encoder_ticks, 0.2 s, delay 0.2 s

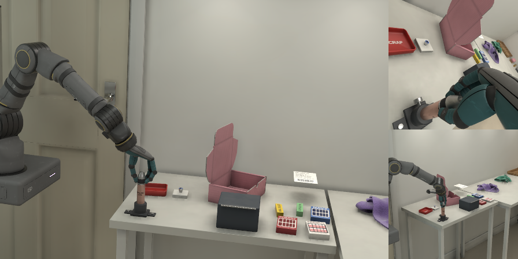R joints 21 26 5 97 41 38 -77, 546 -60 870, -1 -2 -100, 85 52 -2, 15, tips 14 26 104, 18 54 105, 3 53 105. Torso joints 458. Camera 1025 -1621 1428, -20 95 -24, 97 22 6
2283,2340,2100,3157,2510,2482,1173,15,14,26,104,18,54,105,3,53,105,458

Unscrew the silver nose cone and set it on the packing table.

2330,2632,2188,2691,2340,3019,776,1,13,43,98,17,43,101,4,46,103,458
